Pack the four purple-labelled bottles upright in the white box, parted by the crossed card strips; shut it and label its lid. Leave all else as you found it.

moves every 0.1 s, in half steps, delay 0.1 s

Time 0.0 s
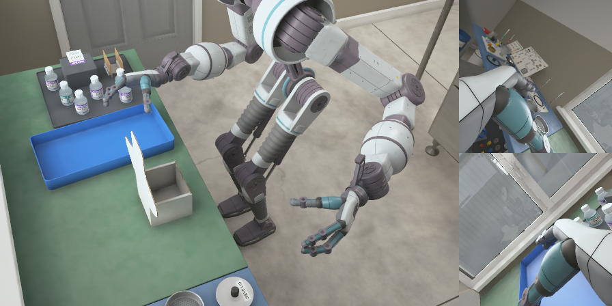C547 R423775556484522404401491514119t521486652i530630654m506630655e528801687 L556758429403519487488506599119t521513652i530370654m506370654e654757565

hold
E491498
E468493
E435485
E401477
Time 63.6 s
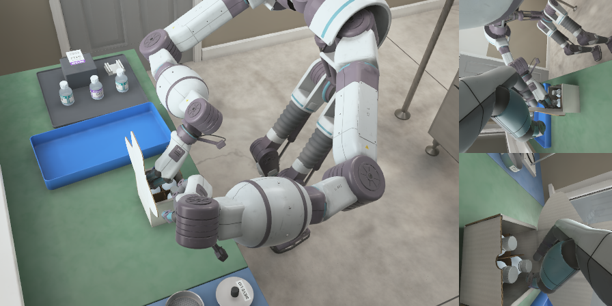C547 R452779482445581520466500406017t522532653i523584655m509555585e447749599 L475734421443576531460507409020t522470653i523414655m509446593e582722434

R501454578501482498500i499505500e464484577
R493472598501478498500m500500503e461488607
R482486605501476498500e463488627
R472492604503476499500e468484637
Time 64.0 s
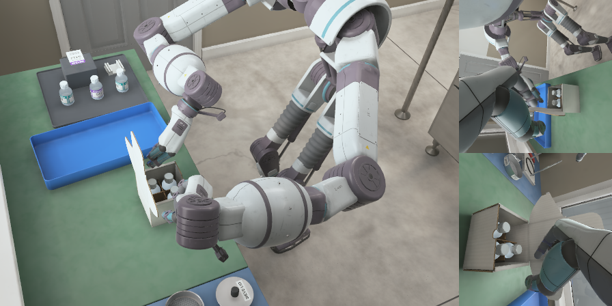C547 R453769496443581512479500402025t521527653i522590655m509554591e439746615 L475734421443576531460507409020t522470653i523414655m509446593e582722434

R459496598503474499500e474476645
R450502595501474498500e482470652
R441504595501474498500e492464655
R439504594501474498500e501456653
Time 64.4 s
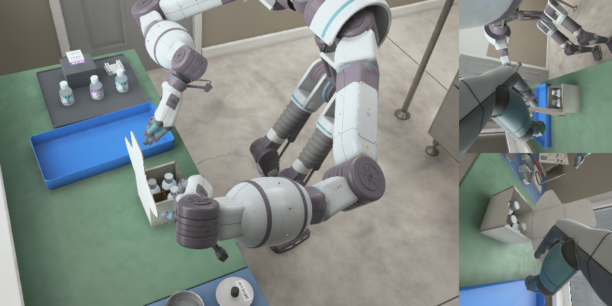C547 R445768517441581501498500400025t521526653i522590655m509554592e434741646 L475734421443576531460507409020t522470653i523414655m509446593e582722434

R438504594501474498500e510450650
R438504594501474498500e520446644
R438504594501474498500e527440636
R438504594501474498500e532436627
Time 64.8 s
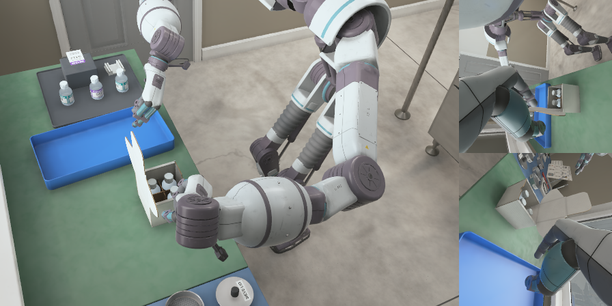C547 R432768537442581490517500402025t521526653i522590655m509554592e436731678 L475734421443576531460507409020t522470653i523414655m509446593e582722434

R438504594501474498500e537434616
R438504592501474498500e540436602
R438504594501474498500e541440590
R438506594501474498500e541450578
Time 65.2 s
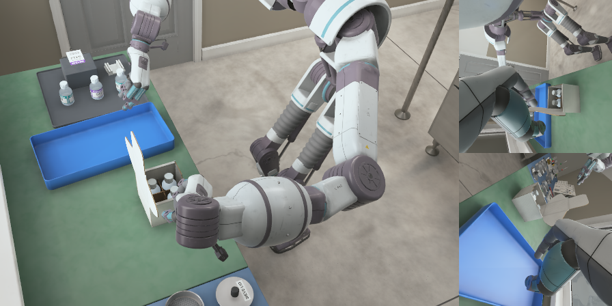C547 R419768557446581479536501407025t521526653i522590655m509554592e443717703 L475733421443576531460507409020t522470653i523414655m509446593e582722434

R436504593500474500500e541458565
R436504591501476498500
R436504591501476498500
R436506591501474498500
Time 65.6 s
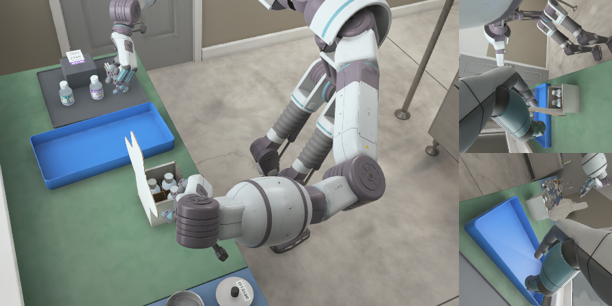C547 R406769576451581469554501416025t521526653i522590655m509554592e452708718 L475733421443576531460507409020t522470653i523414655m509446593e582721434

R436506591500474500500
R437508587500474500500
R442512578501478498500
R450514566503482499500e498498499
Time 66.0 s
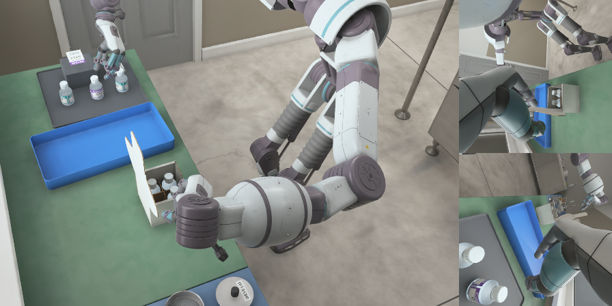C547 R394770596458581460569500428025t521526653i522590655m509554592e457707724 L475734421443576531460507409020t522470653i523414655m509446593e582721434

R467514546502486501500
R478508529502492501500
hold
R497502503
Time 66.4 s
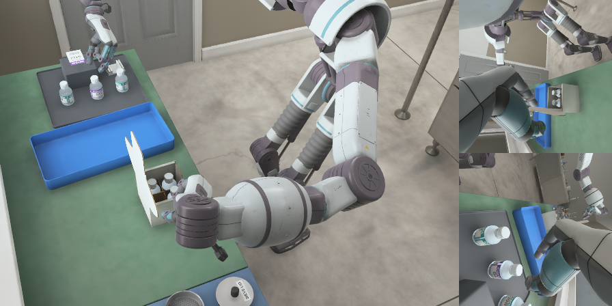C547 R386772606463581455577499436025t521526653i522590655m509554592e457707724 L475734421443576531460507409020t522470653i523414655m509446593e582722434

hold
hold
R497518495
R495534490
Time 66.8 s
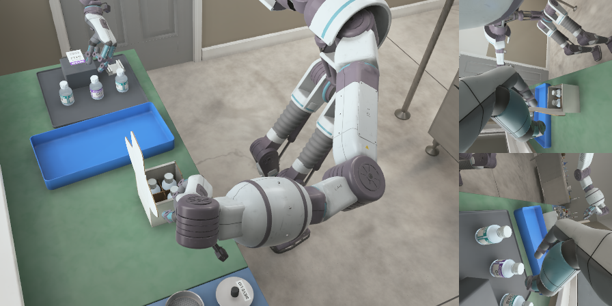C547 R386773607463582456577500436025t521526653i522590655m509554592e457707724 L475734421443576531460507409020t522470653i523414655m509446593e582722434

R493540487
R493536489
R494532492
R495526494t500502500i500498500
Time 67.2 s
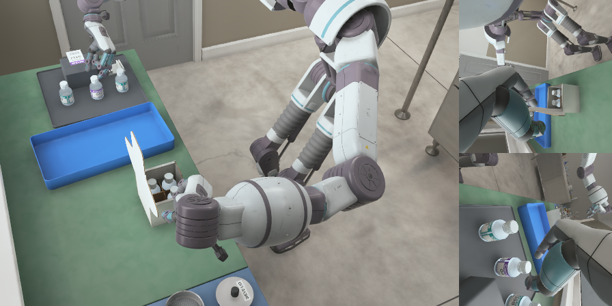C547 R384780605463582456577500436025t521526653i522590655m509554592e455710721 L475734421443576531460507409020t522470653i523414655m509446593e582722434

R497522495t500505500i501494500
R499518497t500509500i501491500
R499508497t500510500i501490500
Rt500510500i501493500
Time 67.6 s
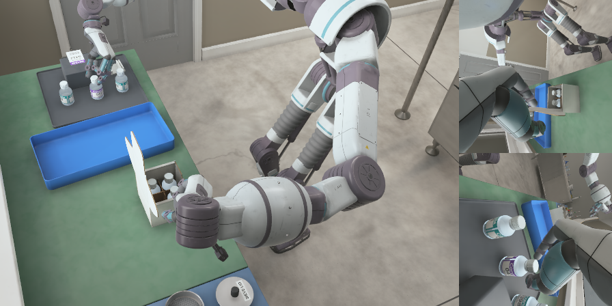C547 R384785604463582456577500436018t522531653i523584655m509554592e454713719 L475734421443576531460507409020t522470653i523414655m509446593e582722434

Rt500502500i501495500
Ri501496499
Rt500505498i501491497m500500497
Rt501512496i501487496m500499496
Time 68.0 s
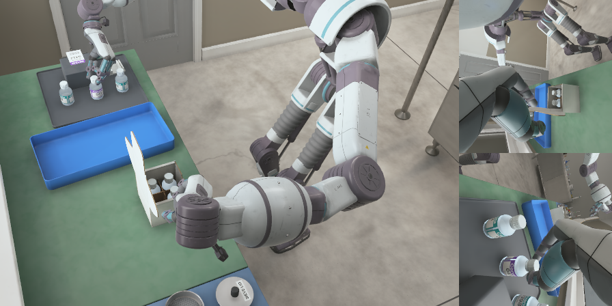C547 R383785603463582456577500436011t521535654i524579655m509554593e454713719 L475734421443576531460507409020t522470653i523414655m509446593e582722434

R500496500t502514496i502488496m500500496
R500476500t502514497i502488497m500500496
R503448499m500500496e502480507
R504418495m500500496e501468509
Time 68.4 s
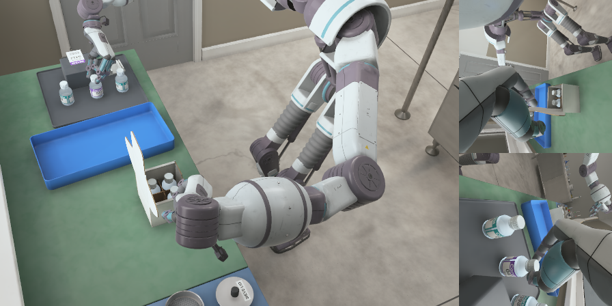C547 R383783603463582456577500436009t521536653i524578654m509554588e454712719 L475734421443576531460507409020t522470653i523414655m509446593e582722434

R507402492i502487496m500500496
R510400486
R517410480m500500496
R529436459500496500500
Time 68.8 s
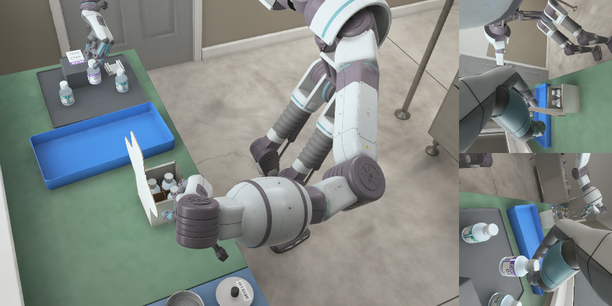C547 R385764601463582456576500436009t521536653i524578655m509554583e455706721 L475734421443576531460507409020t522470653i523414655m509446593e582722434

R544464438500494500500e481496480
R553486422501492498500m500502499e475504471
R558494415500492500500e475512467
R563500411500492500500e472514462
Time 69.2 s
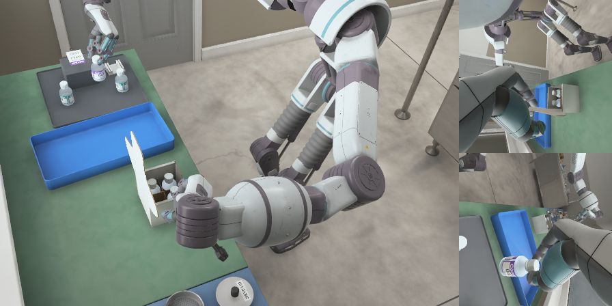C547 R393754589465582455579500438010t521536653i524578655m509554580e452705718 L475734421443576531460507409020t522470653i523414655m509446593e582722434

R563500413498492499500e469510457
R565502413498492499500
R563500413500494500500
R563500413500492500500
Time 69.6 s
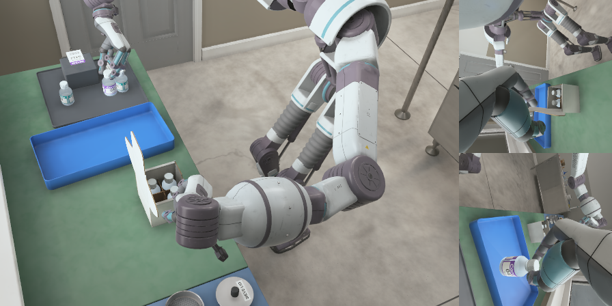C547 R407754570467582453582500443010t521536653i524578655m509556579e445708708 L475734421443576531460507409020t522470653i523414655m509446593e582722434

R563498413498492499500e466512439
R563500413498494499500e467508437
R562498415500492500500e468510434
R562498415500492500500e469512425
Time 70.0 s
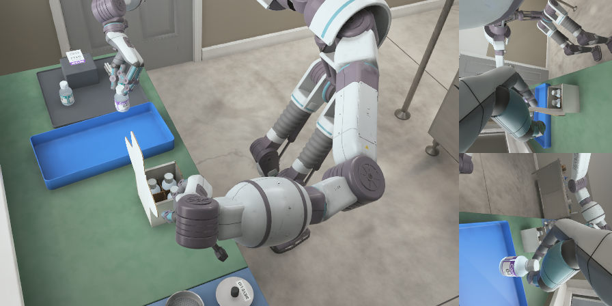C547 R421755550470582452585500447010t521536653i524578655m509556579e437711695 L475734421443577531460507409020t522470653i523414655m509446593e582722434

R563500413500492500500e470510422
R563502413498492499500e472512420
R563498413498494499500e475510417
R562500415500494500500e479510412
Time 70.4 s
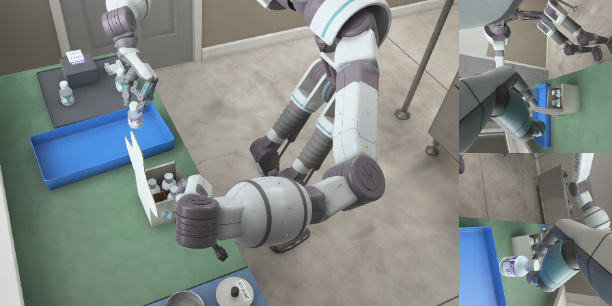C547 R434754531473582450588500452010t521536653i524578655m509556579e431713678 L475734421443576531460507409020t522470653i523414655m509446593e582722434

R561500412500492500500t503514496m500500499e481508406
R555500410498492499500e483506405
R545502407498494499500e488506402
R536502402499492502500e494506398
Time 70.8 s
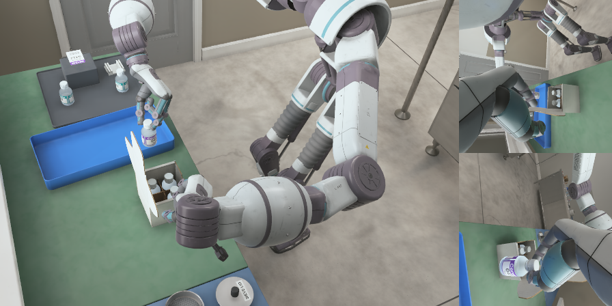C547 R447755511476582449590500457010t522536653i524578655m509556578e426715657 L475734421443577531460507409020t522470653i523414655m509446593e582722434

R529504400499492502500e499510395
R521506398498494499500e503508394
R515506398498494499500
R512502405499494502500
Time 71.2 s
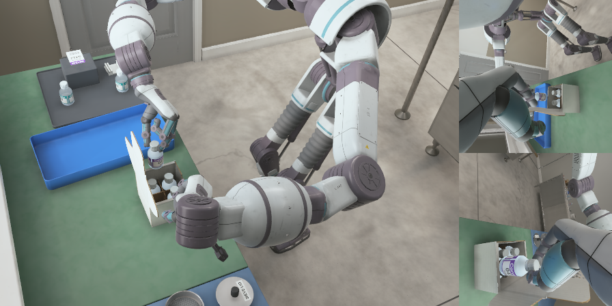C547 R454756489478582447592500462010t522537653i524578655m509556578e426716634 L475734421443577531460507409020t522470653i523414655m509446593e582722434

R510504419499494502500
R507502444
R504500468e506498468
R500498487498500499500e502494488
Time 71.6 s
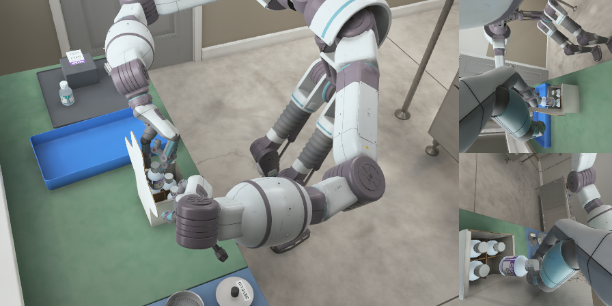C547 R456757471480582447594500466010t522537653i524578655m509556578e429718616 L475734421443576531460507409020t522470653i523414655m509446593e582722434

hold
R499500502
hold
R500502500
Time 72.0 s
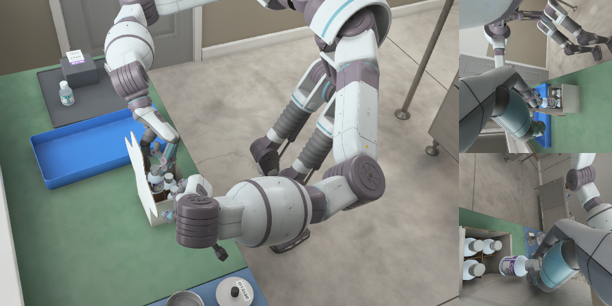C547 R456757470481582446594500466010t522537653i524578655m509556578e429717614 L475734421443576531460507409020t522470653i523414655m509446593e582721434

R499508497
R500518494502500501500
R499536496
R501552498
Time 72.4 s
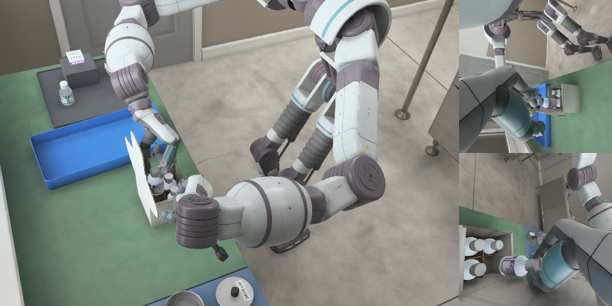C547 R456759469480582446594500466010t522537653i524578655m509556578e429718614 L475734421443576531460507409020t522470653i523414655m509446593e582721434

R500560500
R500558500e506526500
R501556503e506522502
R503552503e507524504
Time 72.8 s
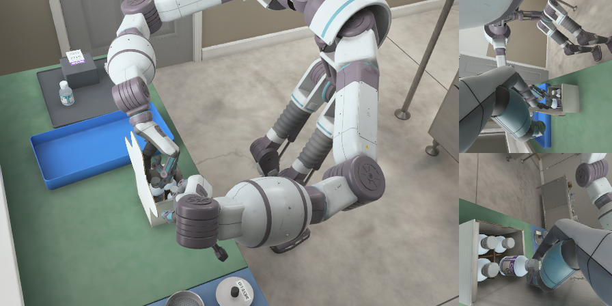C547 R456771469480582447594500466010t522537653i524578655m509556578e431724614 L475734421443576531460507409020t522470653i523414655m509446593e582722434

R501548504e507524504
R501546504
R499534502
R500522500t501510498i501490498
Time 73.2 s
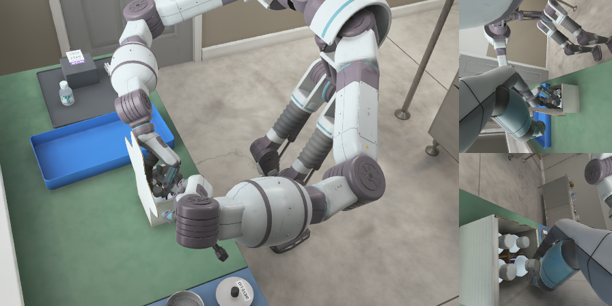C547 R456782470480582447594500466010t522537653i524578655m509556578e432730615 L475734421443576531460507409020t522470653i523414655m509446593e582722434

R502514501t500503499i500497499
R502508501t500499500i500500499
R500502500i500501500
hold
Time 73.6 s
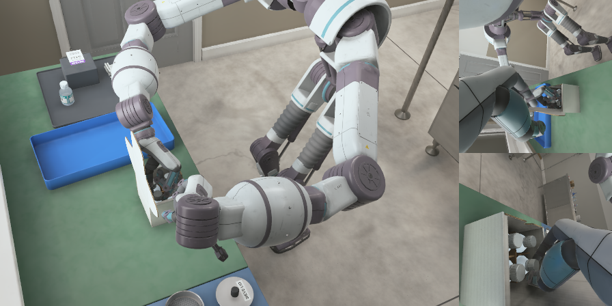C547 R457786470480582447594500466012t522535653i523579655m509556578e433732615 L475734421443576531460507409020t522470653i523414655m509446593e582722434

Rt500499500i500501500
Rt500497500i500502500
hold
Ri500501500
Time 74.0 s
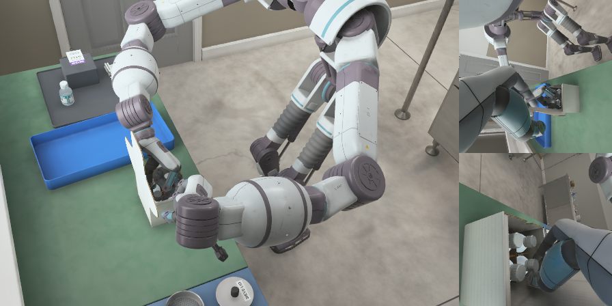C547 R456786470480582447594501466014t522534653i523581655m509556578e433732615 L475734421443576531460507409020t522470653i523414655m509446593e582722434

R500498500t500501500i500501500m500499505
R500492500t500501500i500501500m500499507
R500474500t499500500m500500507
R501454504t499498500i499502500m499500508
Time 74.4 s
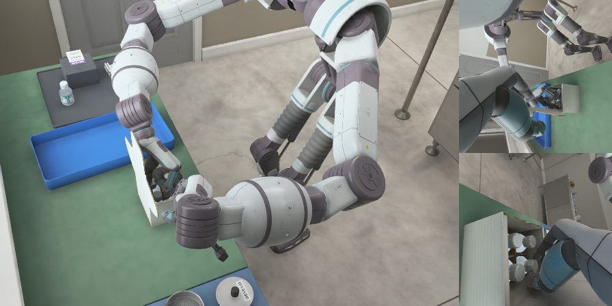C547 R456785470480582447594501466016t522533653i523583655m509555583e433732615 L475734421443576531460507409020t522470653i523414655m509446593e582722434

R504436516t499497500i499503500m499500503e483462514
R505428531m500500503e479458527
R496432553496498499500m500500503e481470555
R486444573494496498500i500501500e482484578 L499500502
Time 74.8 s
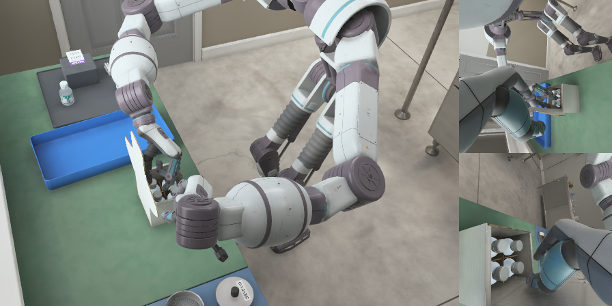C547 R457772473480582447594501466019t521530653i522585655m509555589e430725618 L475734421443576531460507409020t522470653i523414655m509446593e582722434

R473452582495496496500m500500502e485490588 L490510512
R464456581495498496500m500500502e490492587 L480524523
R454458576495498496500e495492584 L473534532
R446460573495496496500e499494579 L472540537
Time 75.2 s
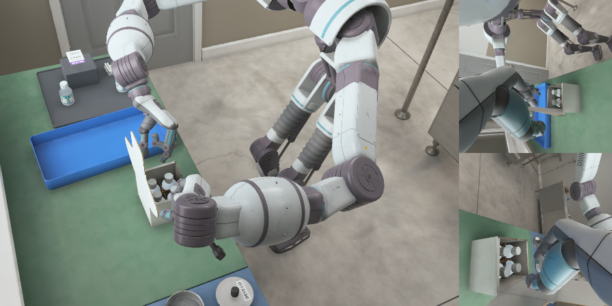C547 R452760490482580443595498468020t521530653i523587655m509554592e427721636 L473736424443576531460507409020t522470653i523414655m509446593e582723434

R441462568495496496500e501494571 L469542539
R439466561494498498500 L469542539
R438478539496498499500 L472536535
R441490515496498499500 L477532528
